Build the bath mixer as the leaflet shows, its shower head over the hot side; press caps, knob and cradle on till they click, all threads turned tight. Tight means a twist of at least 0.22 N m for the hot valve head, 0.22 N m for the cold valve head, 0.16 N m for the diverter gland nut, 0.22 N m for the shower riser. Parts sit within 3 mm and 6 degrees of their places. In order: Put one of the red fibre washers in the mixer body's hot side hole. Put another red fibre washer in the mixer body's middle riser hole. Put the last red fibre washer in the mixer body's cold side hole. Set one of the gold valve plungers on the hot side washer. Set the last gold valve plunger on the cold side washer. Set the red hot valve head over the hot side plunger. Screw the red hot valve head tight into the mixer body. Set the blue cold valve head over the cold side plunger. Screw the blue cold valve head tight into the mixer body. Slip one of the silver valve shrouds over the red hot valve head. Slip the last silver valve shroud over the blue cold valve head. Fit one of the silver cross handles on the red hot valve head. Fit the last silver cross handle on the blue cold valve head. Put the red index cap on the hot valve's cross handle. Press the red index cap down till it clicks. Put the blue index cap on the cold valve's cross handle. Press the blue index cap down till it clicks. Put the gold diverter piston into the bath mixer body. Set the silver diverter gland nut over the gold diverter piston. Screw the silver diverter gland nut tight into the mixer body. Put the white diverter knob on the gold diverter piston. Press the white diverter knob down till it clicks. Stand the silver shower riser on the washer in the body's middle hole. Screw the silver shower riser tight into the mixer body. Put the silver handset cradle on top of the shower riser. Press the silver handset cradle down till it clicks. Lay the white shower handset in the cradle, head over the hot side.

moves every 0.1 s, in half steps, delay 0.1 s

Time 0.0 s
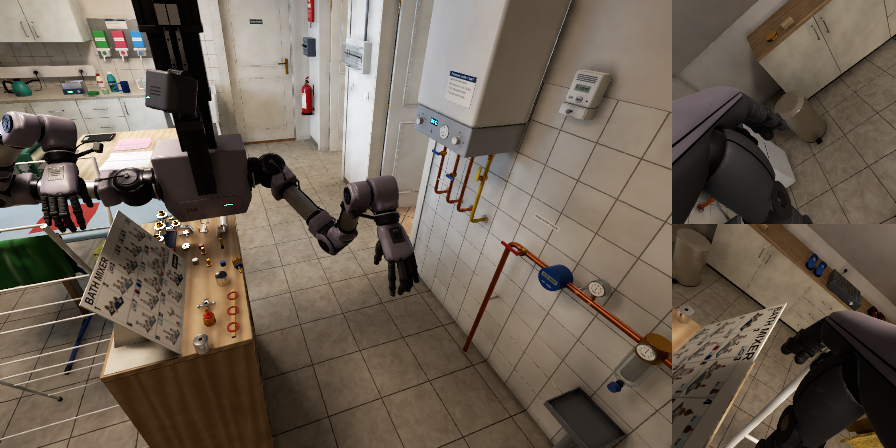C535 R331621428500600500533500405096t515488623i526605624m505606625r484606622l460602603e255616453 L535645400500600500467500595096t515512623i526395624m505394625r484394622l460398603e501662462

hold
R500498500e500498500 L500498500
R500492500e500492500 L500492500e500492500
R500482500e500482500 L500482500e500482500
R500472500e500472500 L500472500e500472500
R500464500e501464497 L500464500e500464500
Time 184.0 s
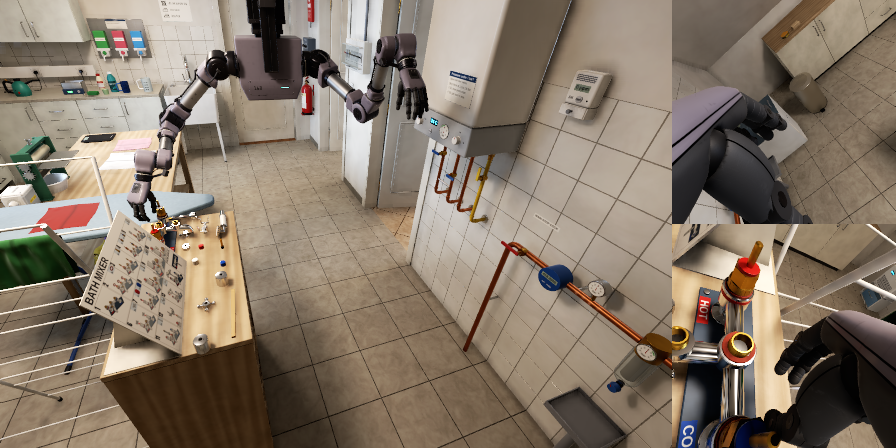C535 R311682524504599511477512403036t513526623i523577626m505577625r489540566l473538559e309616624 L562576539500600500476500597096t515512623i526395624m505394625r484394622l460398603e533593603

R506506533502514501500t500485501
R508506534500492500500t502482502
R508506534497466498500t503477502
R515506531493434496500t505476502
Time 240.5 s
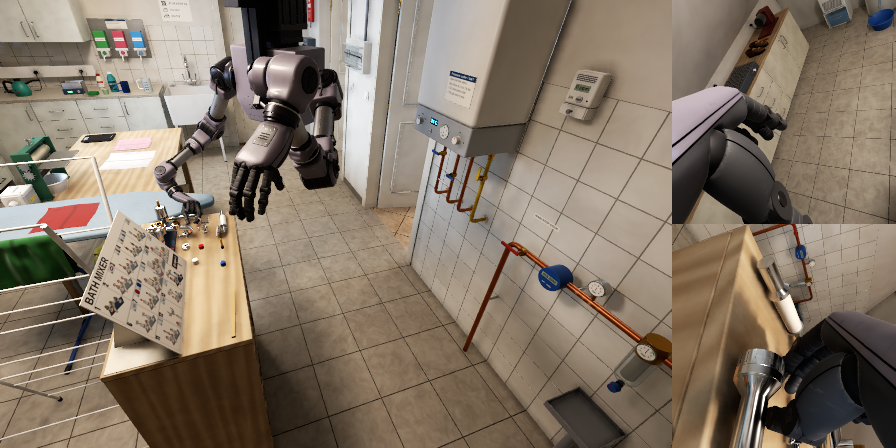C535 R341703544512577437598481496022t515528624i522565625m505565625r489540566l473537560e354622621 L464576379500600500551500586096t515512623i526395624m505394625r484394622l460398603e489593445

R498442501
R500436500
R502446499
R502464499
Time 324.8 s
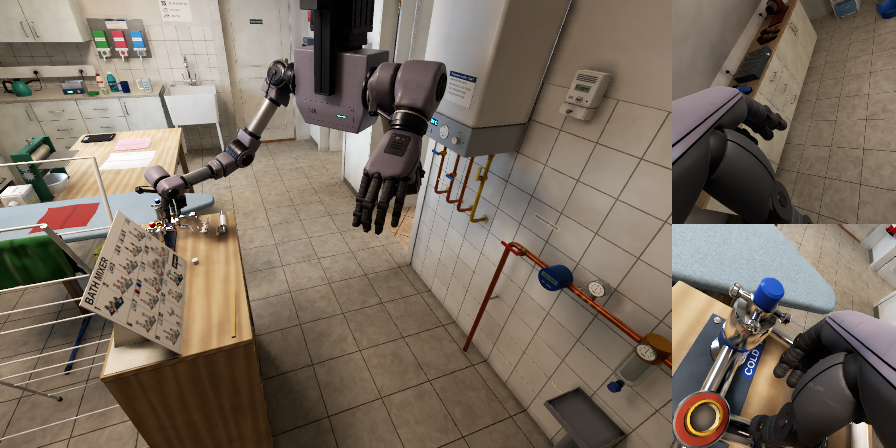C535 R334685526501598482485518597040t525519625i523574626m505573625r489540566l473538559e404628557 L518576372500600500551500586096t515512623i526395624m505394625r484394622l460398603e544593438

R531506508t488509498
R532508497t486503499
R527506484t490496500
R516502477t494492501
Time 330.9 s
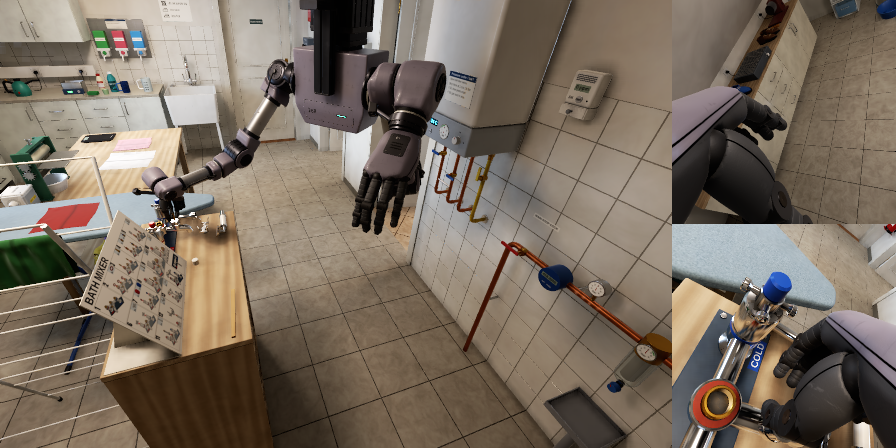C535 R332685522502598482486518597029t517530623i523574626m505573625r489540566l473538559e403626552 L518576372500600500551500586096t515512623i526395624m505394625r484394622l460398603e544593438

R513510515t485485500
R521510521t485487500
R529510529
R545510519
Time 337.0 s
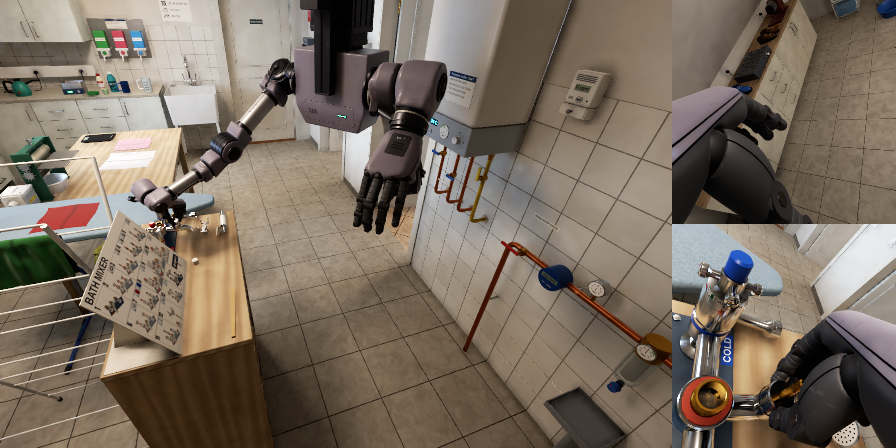C535 R338686518500600501518499598018t510529624i522564626m505562624r488543555l472540551e399612531 L519576372500600500551500586096t515512623i526395624m505394625r484394622l460398603e544593438

hold
Rt513534486i498479492m500487494
Rt505512497i499493498m500495498
Rt500499500i500501500m500501500
hold
Rt501499500
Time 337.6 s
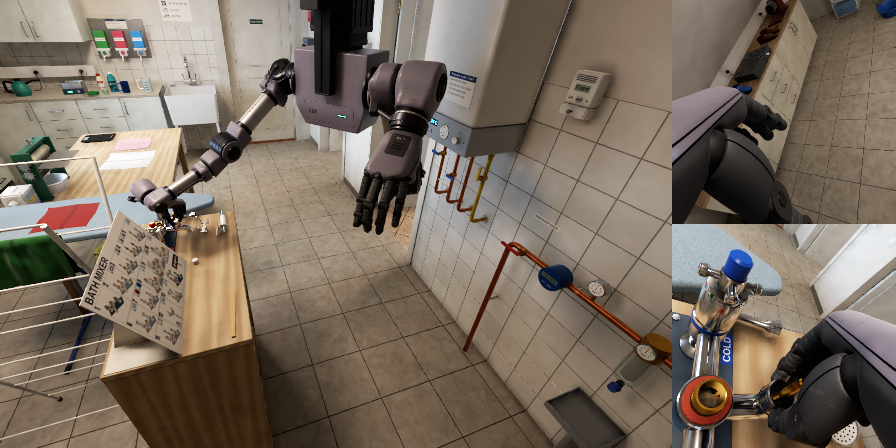C535 R337686517500600501519499598022t510528624i522566626m505564625r488543555l472540551e399612531 L519576372500600500551500586096t515512623i526395624m505394625r484394622l460398603e544593438

Ri500500499m500500499
Rt501498500i500502500m500502500
Rt502494500i501506500m500506500r500499503l500499502
Rt504491500i501509499m500511500r500499505l501498505
Rt503494500i501506499m500512500r500499505l501498506
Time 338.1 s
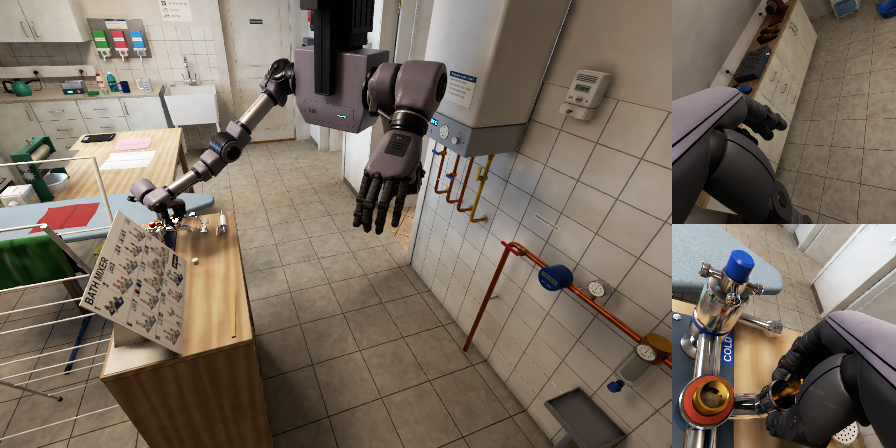C535 R337686517500600500519500598031t512524624i523570626m505569625r488543557l472540552e399611531 L519576372500600500551500586096t515512623i526395624m505394625r484394622l460398603e544593438

Rt502498500i500502499m500505500r500499505l500499505
Rt501501500m500499500r500499505l500500504
Ri500499500m500496500r500499504l500500502
Rr500499503
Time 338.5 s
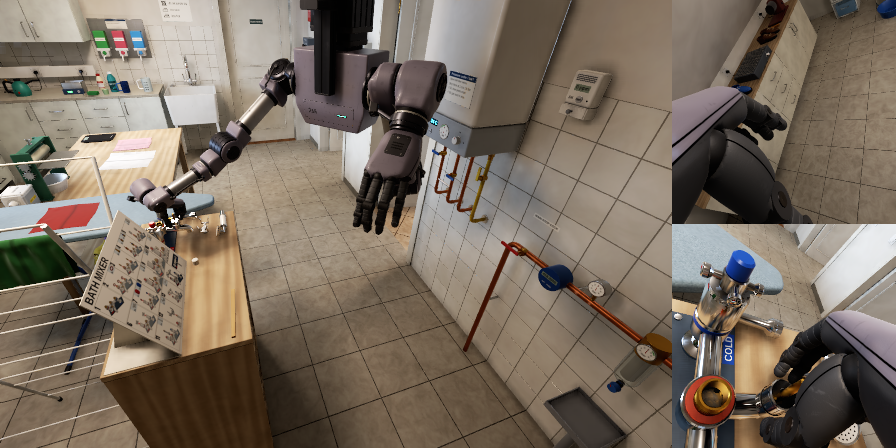C535 R337686517500600500519500598040t514520624i523574625m505576625r488541563l473538558e399611531 L519576372500600500551500586096t515512623i526395624m505394625r484394622l460398603e544593438

R500500500500494500500r500499502
R500500500500470500500l500500501
R502502499500442500500
R504504501500420500500
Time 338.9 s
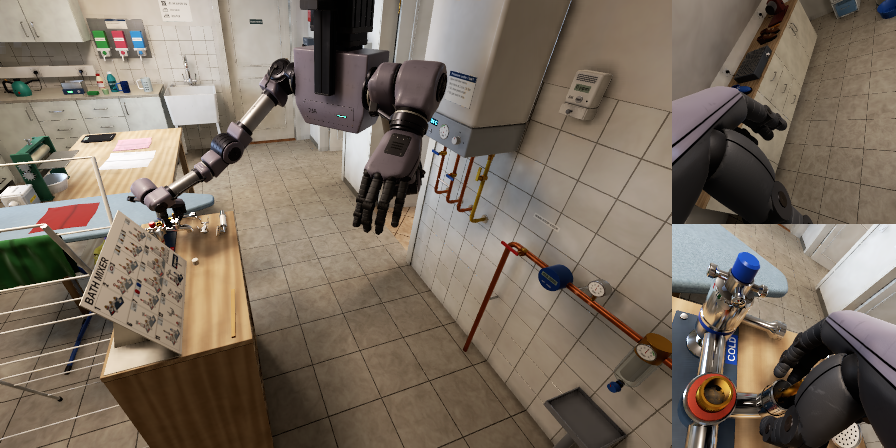C535 R337685517500600500510500599038t515520624i523574625m505573625r489540566l473538559e401615533 L519576372500600500551500586096t515512623i526395624m505394625r484394622l460398603e544593438

R502502499500408500500
R502500499500402500500
R502500499500402500500
R500500500498416501500
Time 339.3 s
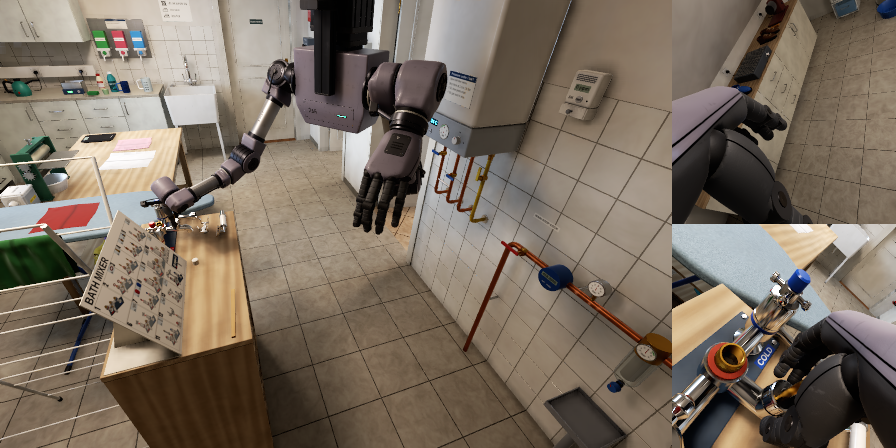C535 R337686517501600500449500586038t515520624i523574625m505573625r489540566l473538560e412630548 L519576372500600500551500586096t515512623i526395624m505394625r484394622l460398603e544593438

R500500500498432501500
R501500502498462501500
hold
R498500501500498500500
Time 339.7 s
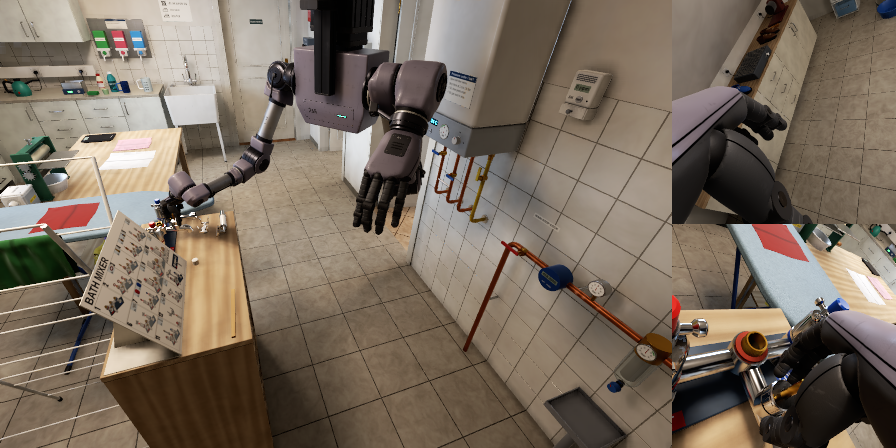C535 R338686517500600500415500552038t515520624i523574625m505573625r489540566l473538560e418636562 L519576372500600500551500586096t515512623i526395624m505394625r484394622l460398603e544593438

hold
hold
Rt500501500i500499500m500499500
Rt500504500i500496500m500496500
hold
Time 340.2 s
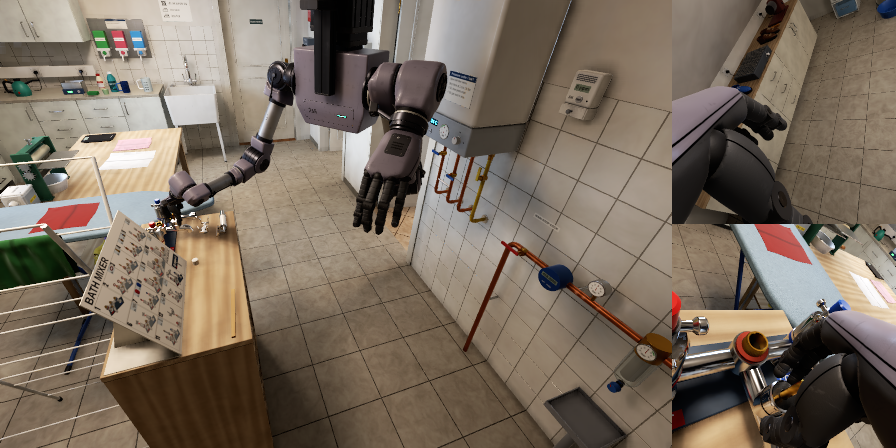C535 R337686517500600500414500552036t515521624i523572625m505572625r489540566l473538560e418636562 L519576372500600500551500586096t515512623i526395624m505394625r484394622l460398603e544593438

Rt500504500i500496500m500496500
Rt500504500i500496500m500496500
Ri500496500m500496500
Rt500504500i500496500m500496500
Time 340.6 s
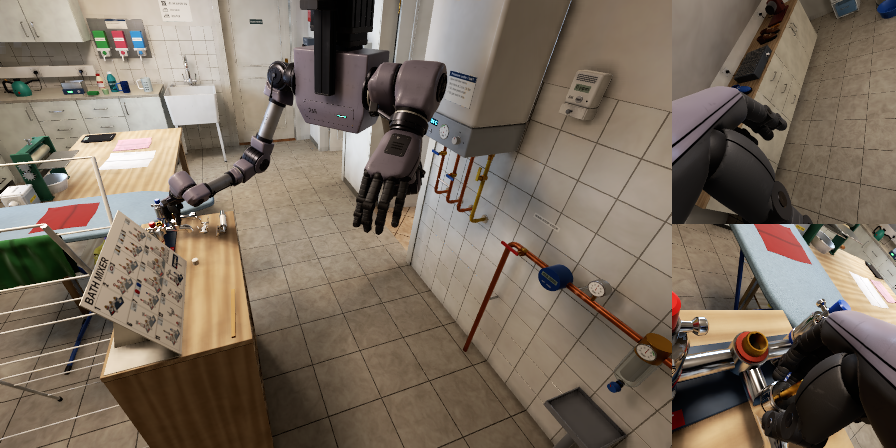C535 R337686517500600500414500552026t515526624i522567625m505567625r489540566l473538560e418636562 L519576372500600500551500586096t515512623i526395624m505394625r484394622l460398603e544593438

Rt500504500i500496500m500496500
Rt501500500i500499500m500501500
Rt502516496i499493498m500493497r500500499l500500499
Rt504531488i499485495m500486494r500500497l500500497
Rt504536484i499482493m500482492
R500500500500504500500t503528489i499485495m500486494r500500497
R498498501500522500500t502529489i499484495m500485494r500500497l500500498
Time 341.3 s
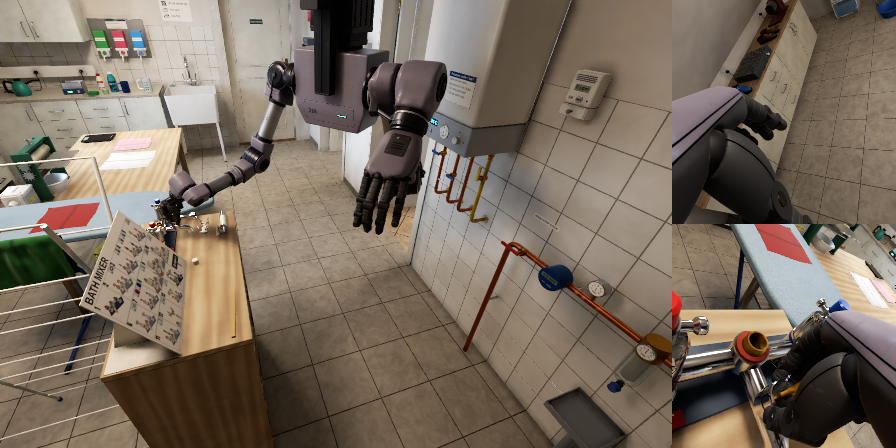C535 R337686517500600500414500552020t515530624i522565625m505565625r489540564l473538557e418636562 L519576372500600500551500586096t515512623i526395624m505394625r484394622l460398603e544593438

R498498501500544500500l500500498
R498500501501562502500t503529488r500500497l500500498
R501500502500572500500t506530488m500484494r500501497l500500498
R501500504502576499500t509534485i499484494m500482492l500501498
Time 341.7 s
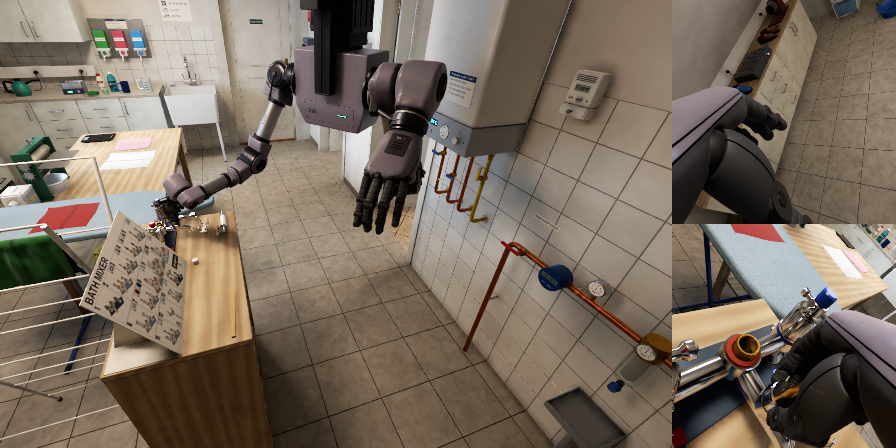C535 R337686517500600499437500578020t510530624i522563625m505566625r489540560l473538555e413632551 L519576372500600500551500586096t515512623i526395624m505394625r484394622l460398603e544593438

R501500504502578499500t512537483i498481493m500479491r500501497l500501498
R503500503502578499500t514541480i498480492m500478490l500501498
R500498500500578500500t515540480m500481491r500501498l500501498
R498498499499566498500t517540479i498478491
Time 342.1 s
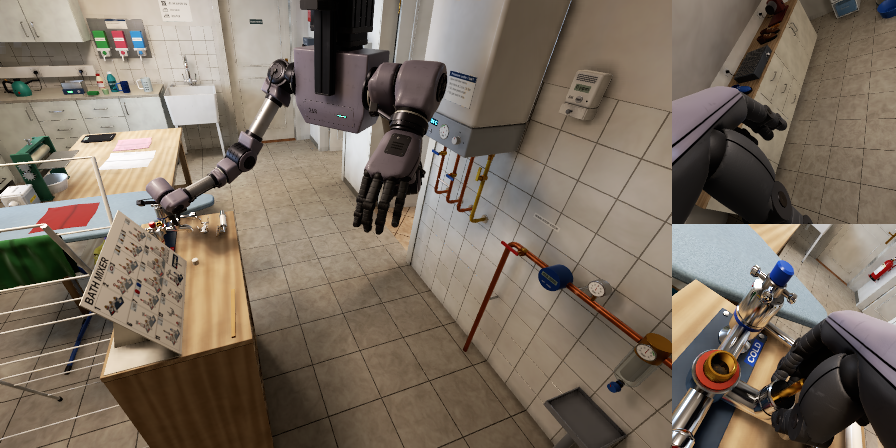C535 R337686518500600500487500599017t506531623i522564625m505562624r488542557l473539552e405621538 L519576372500600500551500586096t515512623i526395624m505394625r484394622l460398603e544593438

R493496498498552501500t518539480r500501499l500501499
R489494499499530502500t517536481i498476490m500487493
R485494500499512502500t512534482i498478491
hold
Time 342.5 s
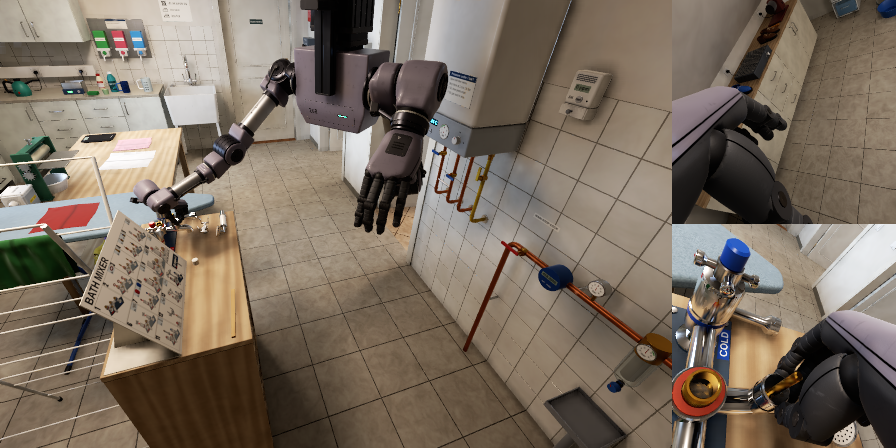C535 R340687517501600500518499598005t509538621i522565625m505550619r488543556l472540551e400614532 L519576372500600500551500586096t515512623i526395624m505394625r484394622l460398603e544593438

R482492503499500502500
Rt510526488i498479493m500494498
R488494501t504509497i499493498m500498499
R494496500498498501500t500499500i500501500m500501500
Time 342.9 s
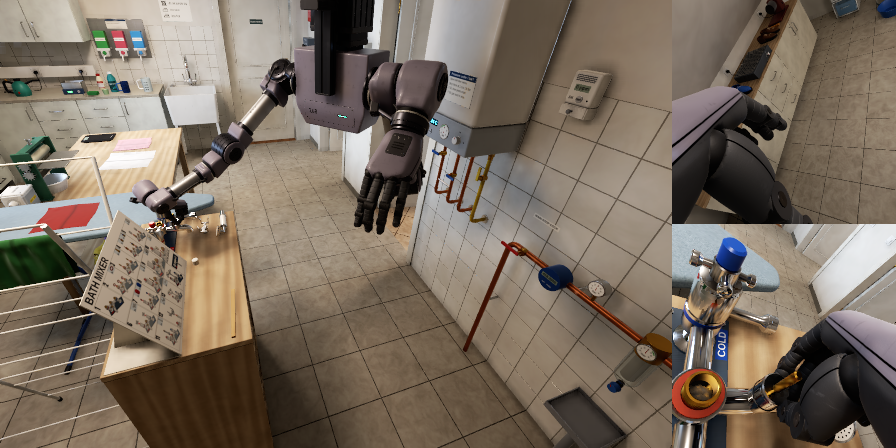C535 R340686517501600501520499598004t507538621i522566626m505549619r488543556l472540551e400613532 L519576372500600500551500586096t515512623i526395624m505394625r484394622l460398603e544593438

R494496500
Rt501500500i500501500
Rt501500500m500502500
R494496500t501498500i500502500m500504500
R494486500500484500500t503491501i501506500m500513503r500499503l500499502
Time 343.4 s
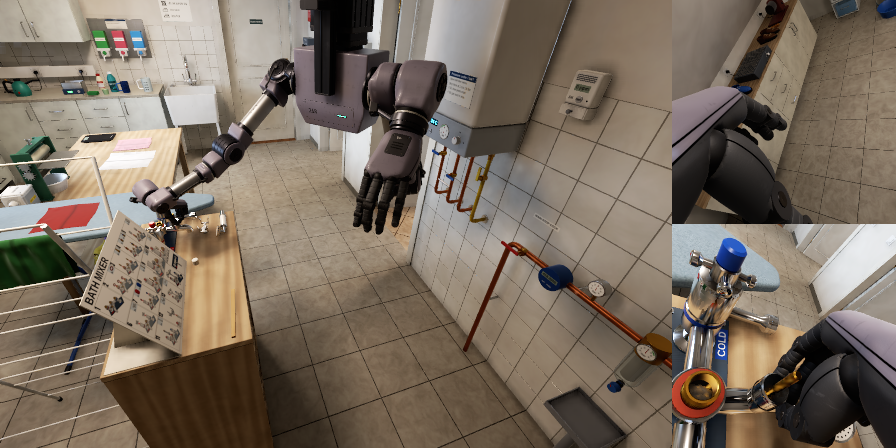C535 R340686517501600500519500598008t507536621i522568626m505551619r488543556l472540551e400613532 L519576372500600500551500586096t515512623i526395624m505394625r484394622l460398603e544593438

R492474502500468500500t506484502i501510499m500521505r500498506l501498505
R495460504498454501500t508482503i501507500m500523505r500498508l501498506
R500450500498444501500t505491502i500502500l500499505
R508446492500438500500t502498501i500498500m500503501r500499504l500500504
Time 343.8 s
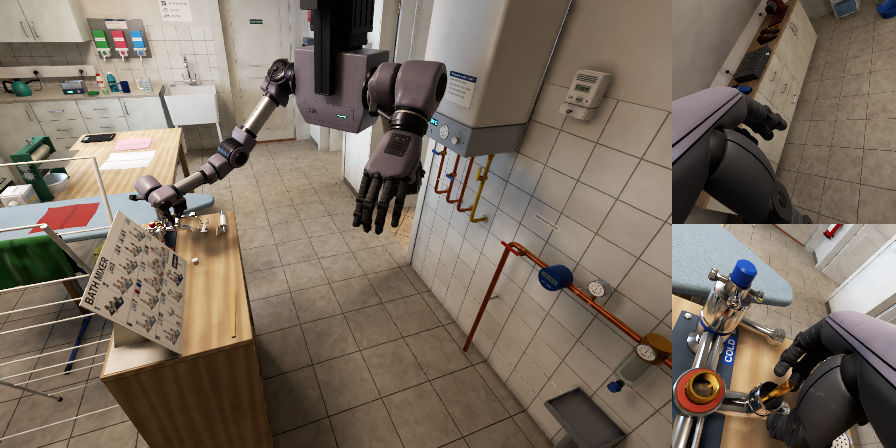C535 R338681517501600500500500600036t512522623i523576625m505571624r489541561l473538555e404620538 L519576372500600500551500586096t515512623i526395624m505394625r484394622l460398603e544593438

R516450477500438500500i500496500m500496501r500500503l500500502
R533468449500444500500r500500502
R546492429498450501500
R546532429498458501500
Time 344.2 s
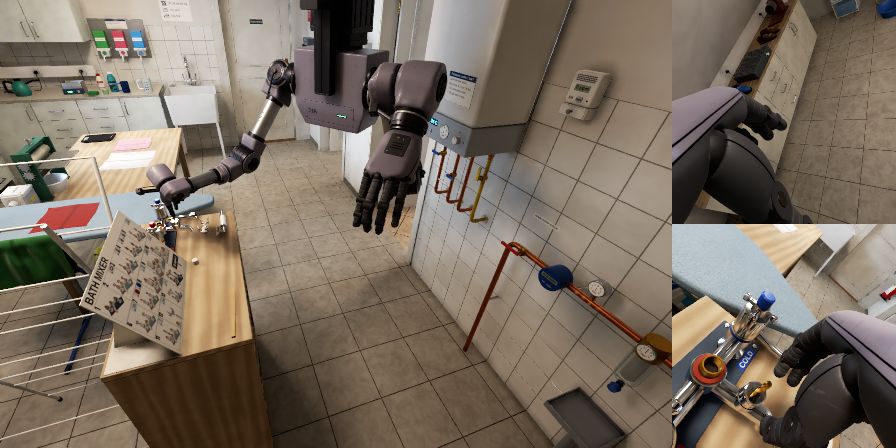C535 R343671510501600501455500589038t515520624i523573625m505573626r489540566l473538559e416630543 L519577372500600500551500586096t515512623i526395624m505394625r484394622l460398603e544593438

R536564442498466501500
R522568467500480500500
R510554485
R503530497
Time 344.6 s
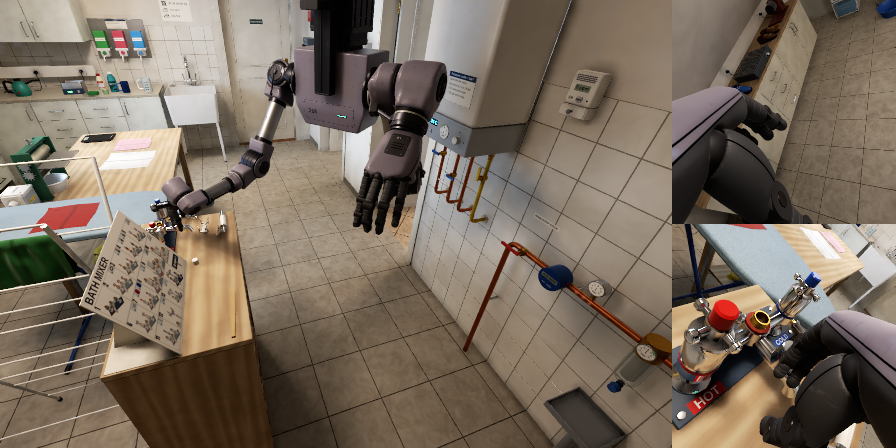C535 R350681500501600500438500578037t515520624i523573626m505572626r489540566l473538559e422631540 L519576372500600500551500586096t515512623i526395624m505394625r484394622l460398603e544593438

hold
R500502500
hold
hold
B503509500
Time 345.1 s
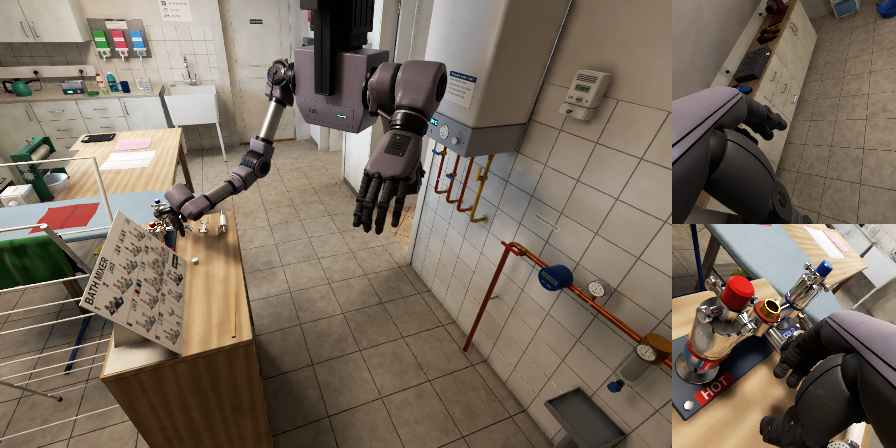C535 R350685500500600500438500578037t515520624i523573626m505573626r489540566l473538559e423631539 L519576372500600500551500586096t515512623i526395624m505394625r484394622l460398603e544593438

B508523500
B513538500
B517547500
B518549500
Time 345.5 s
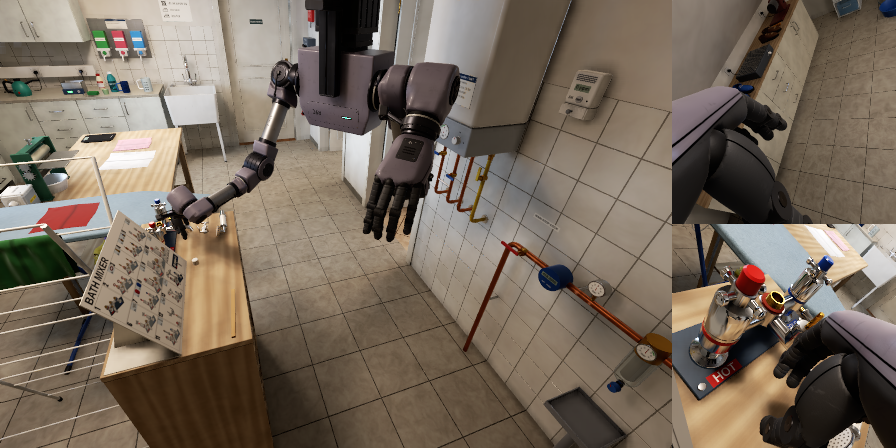C535 R356685493500600500438500578037t515520624i523573626m505573626r489540566l473538559e428631532 L524576365500600500551500586096t515512623i526395624m505394625r484394622l460398603e550593431

B516544500
B511532500
B504514500
hold
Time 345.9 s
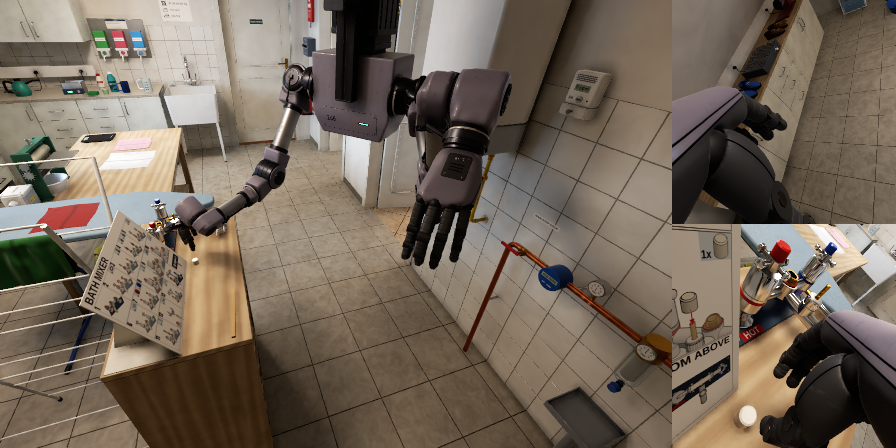C535 R369685478501600500438500578037t515520624i523573626m505572626r489540566l473538559e440631517 L537576350500600500551500586096t515512623i526395624m505394625r484394622l460398603e562593416

hold
hold
hold
hold
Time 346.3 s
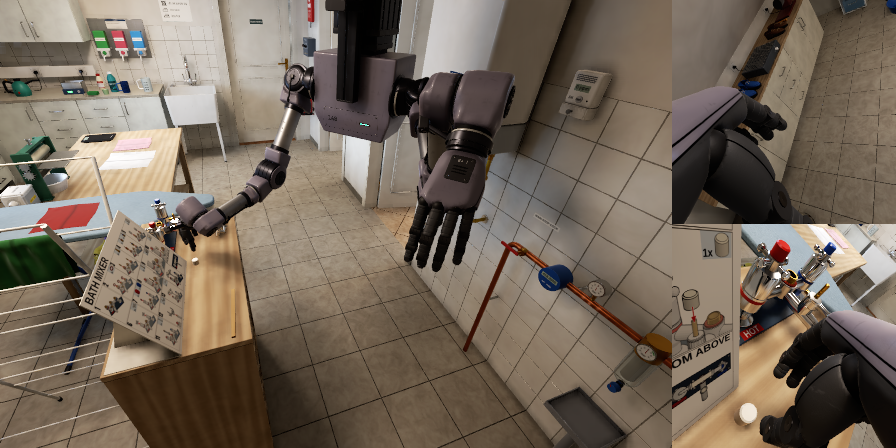C535 R368685478500600500438500578037t515520624i523573626m505572626r489540566l473538559e441631517 L537576350500600500551500586096t515512623i526395624m505394625r484394622l460398603e562593416

R500516500i500499500
R498532501t501501500i500498499m500498499
R498538501t501510499i500494499m500494498r500500498l500500499
R498530501t501500500i500499500m500499500r500500501l500500501
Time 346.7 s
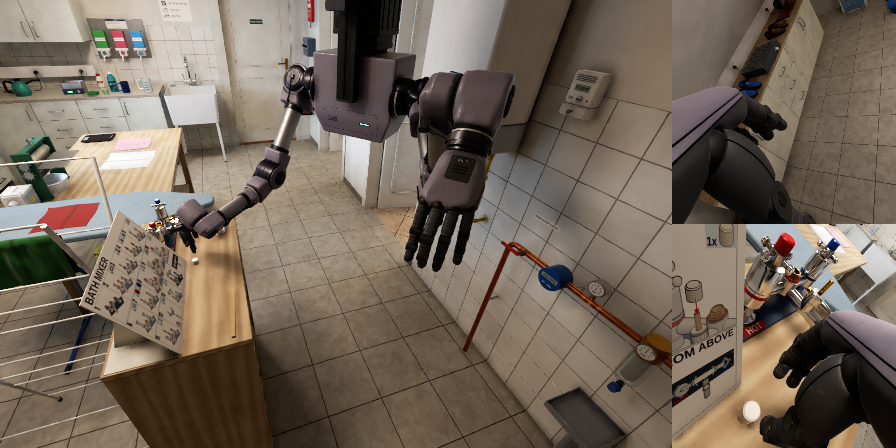C535 R368689478501600500438500578036t515521624i523571625m505572625r489540566l473538559e440631517 L537576350500600500551500586096t515512623i526395624m505394625r484394622l460398603e562593416

R500518500t500507499i500497500m500497499r500500499l500500499
Rt500496501i500503501m500503501r500500501l500500501
hold
hold
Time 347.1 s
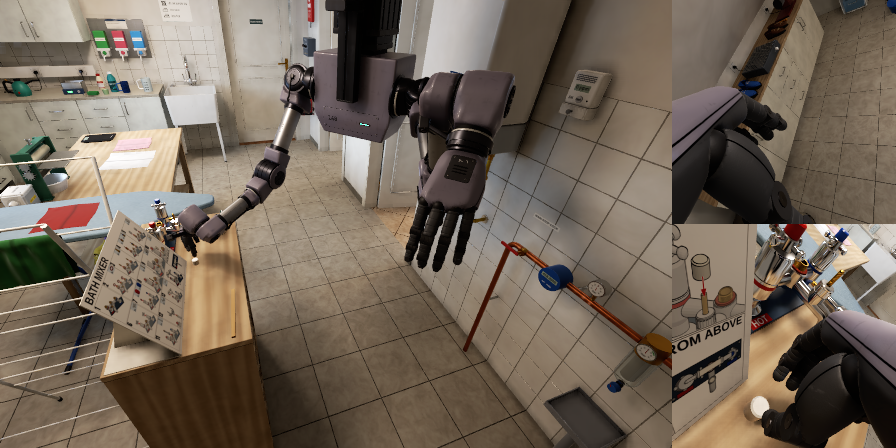C535 R368692478500600500438500578028t515526624i522569625m505569624r489540565l473538559e440630516 L537576350500600500551500586096t515512623i526395624m505394625r484394622l460398603e562593416

R500516500i500501500
R498534501
R498542501
R500538500
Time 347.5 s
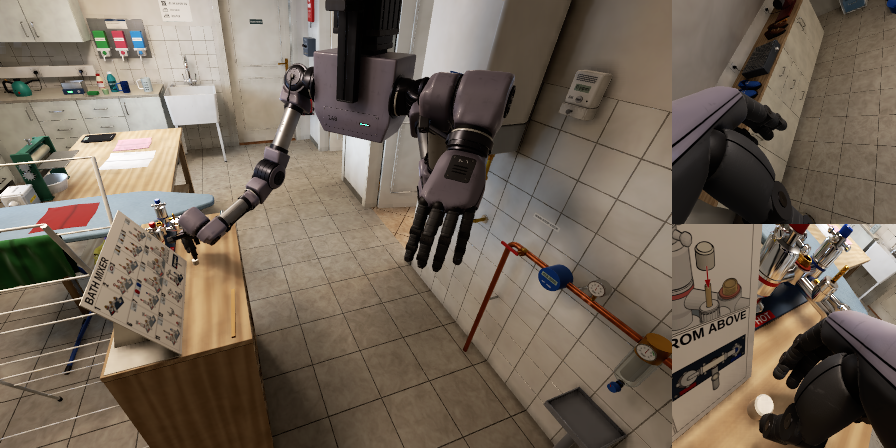C535 R368697478500600500438500578035t515522625i523572626m505571625r489540566l473538560e440629515 L537576350500600500551500586096t515512623i526395624m505394625r484394622l460398603e562593416

R500532500
R500526500
hold
R500504500
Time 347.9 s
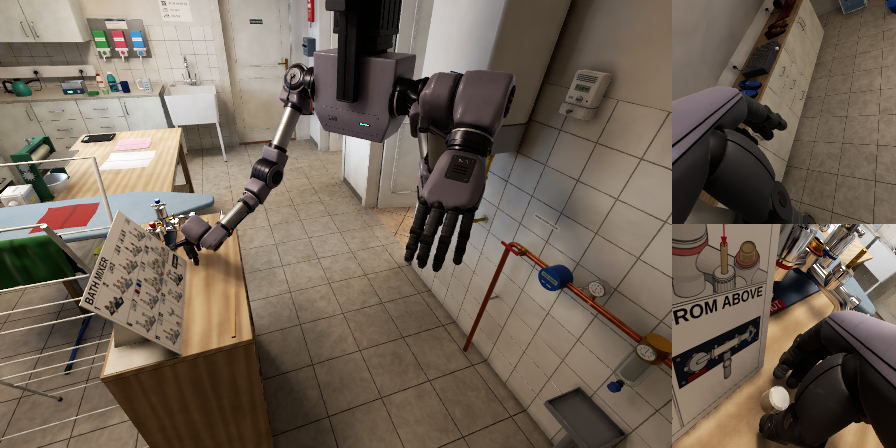C535 R368703478500600500438500578035t515522625i523572626m505571625r489540566l473538560e439628513 L537576350500600500551500586096t515512623i526395624m505394625r484394622l460398603e562593416

R500500500
hold
Rt500503500i500497500m500498500
Rt500506500i499494500m500495500
hold
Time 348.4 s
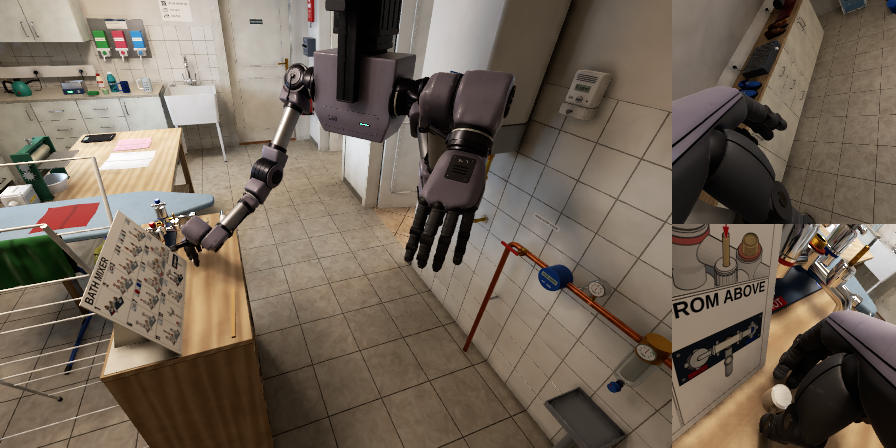C535 R368703478500600500438500578033t515523625i523570626m505571625r489540566l473538560e439628513 L537576350500600500551500586096t515512623i526395624m505394625r484394622l460398603e562593416

Rt500505500i499494500m500495500
Rt500505500i499494500m500495500
Rt500505500i499494500m500495500
Rt500505500i499494500m500495500
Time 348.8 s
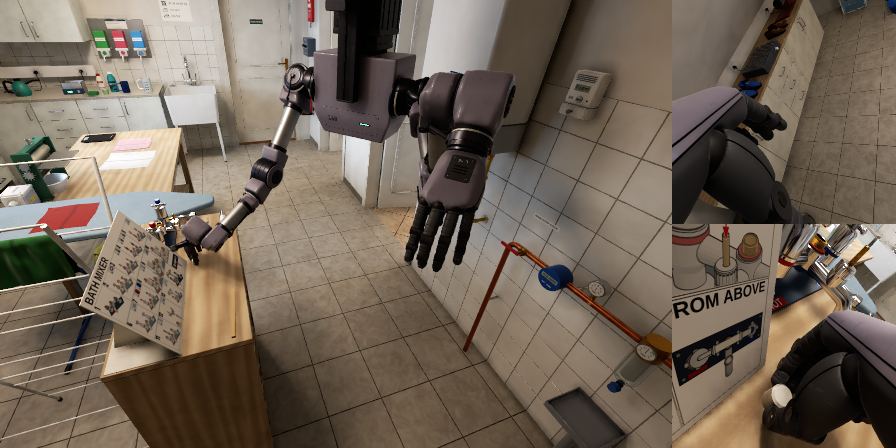C535 R368703478500600500438500578019t515529625i522563626m505563625r489540566l473538560e439628513 L537576350500600500551500586096t515512623i526395624m505394625r484394622l460398603e562593416

Rt500500499i500499500m500495500
Rt500505498i500496498m500498499
Rt501511497i500494498m500497498r500500498l500500498
Rt501515496i499493498m500497498r500500497
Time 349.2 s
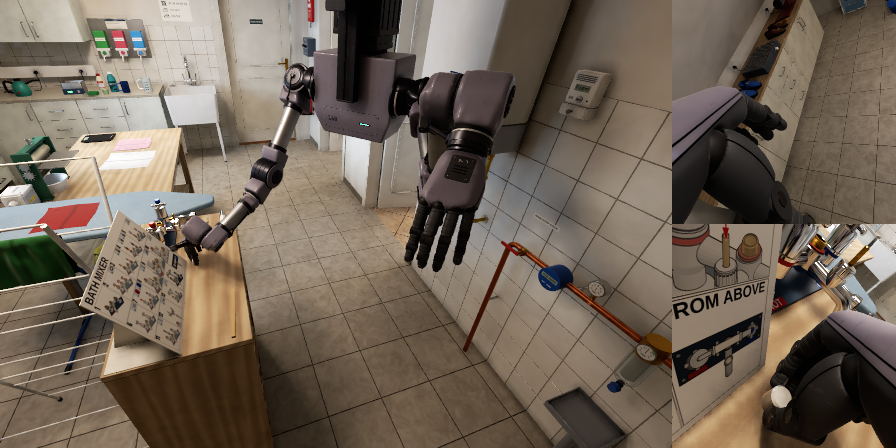C535 R368703478500600500438500578017t515529624i522561625m505562625r489540566l473538559e439628513 L537576350500600500551500586096t515512623i526395624m505394625r484394622l460398603e562593416

Rt501512497i500495498l500500497
R500496500t501510497i500494498r500500497
R500480500r500500497l500500498
R497462503l500500498
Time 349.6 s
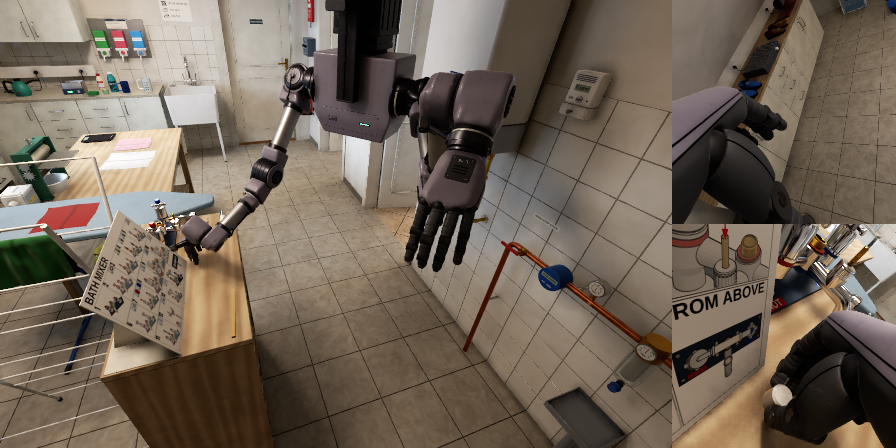C535 R368703478500600500438500578016t515530624i522562626m505562625r489540562l473538557e439628513 L537576350500600500551500586096t515512623i526395624m505394625r484394622l460398603e562593416

R486446516501498502500r500500497l500500498
R474440534
R457440556500500500500t501511497i499493498m500496498r500501497l500501498
R446444567t502512497m500495498l500501498
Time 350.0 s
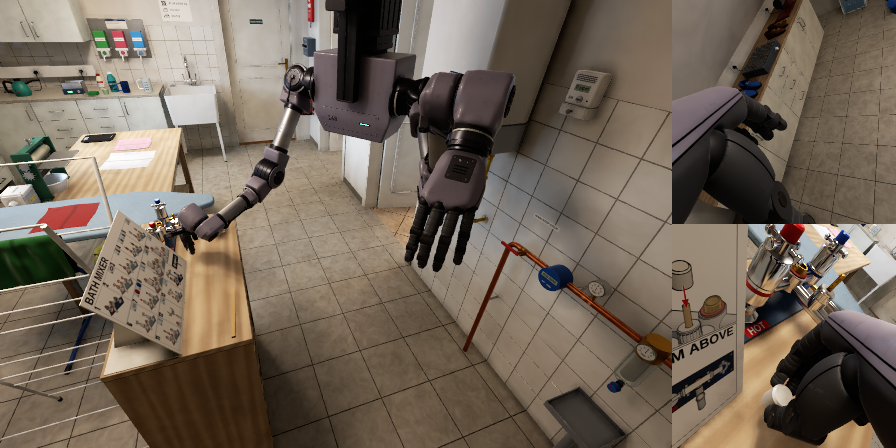C535 R363690485499600500437500578016t515530624i522561626m505562625r488541558l473538554e438632522 L537576350500600500551500586096t515512623i526395624m505394625r484394622l460398603e562593416

R440444573r500501498l500501498
R442446575r500501498l500501498
R442448573
R442448575
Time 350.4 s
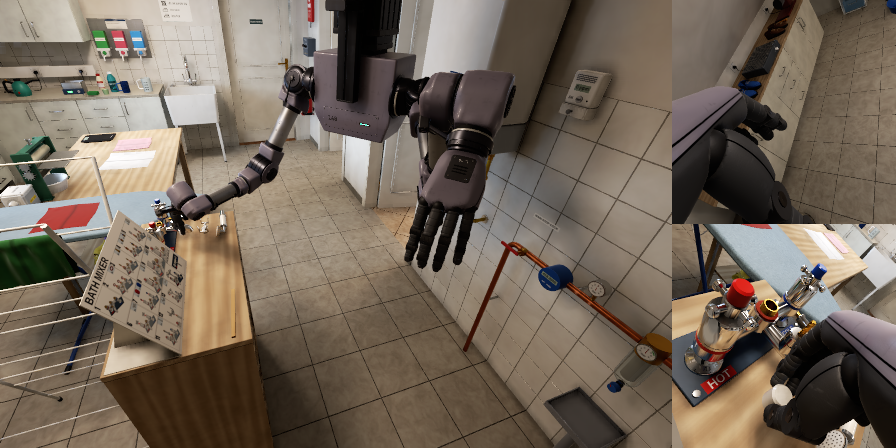C535 R352680498500600500437500578016t515531624i522562626m505562625r488542556l472539552e431632532 L537576350500600500551500586096t515512623i526395624m505394625r484394622l460398603e562593416

R442448575
R445450570
R454458557
R470470540
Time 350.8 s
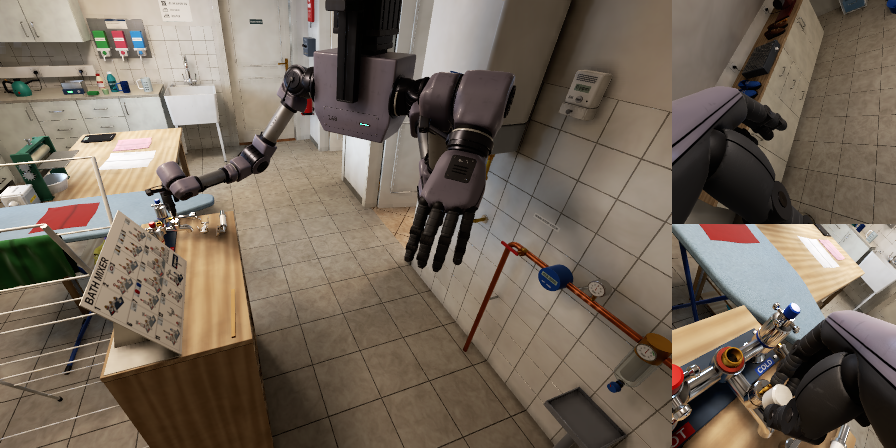C535 R339668514500600500437500578016t515531624i522562626m505562625r488542556l472540551e419627547 L537576350500600500551500586096t515512623i526395624m505394625r484394622l460398603e562593416

R485484521
hold
hold
hold
hold
